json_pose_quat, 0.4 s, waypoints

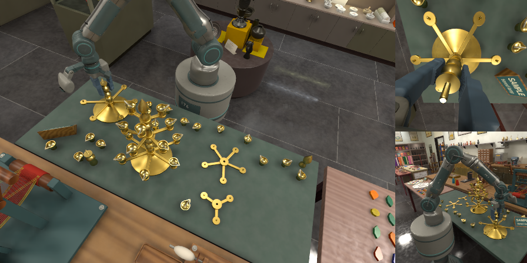R 458 -302 136, -1 1 -100, 99 -12 -1, 35. Base. Camera 869 425 878, -53 -26 -81, -54 83 9
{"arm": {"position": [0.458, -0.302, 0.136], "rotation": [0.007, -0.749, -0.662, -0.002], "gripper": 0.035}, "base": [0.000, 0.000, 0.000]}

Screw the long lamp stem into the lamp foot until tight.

{"arm": {"position": [0.448, -0.315, 0.138], "rotation": [0.002, -0.971, -0.239, -0.008], "gripper": 0.025}, "base": [0.001, 0.001, 0.000]}
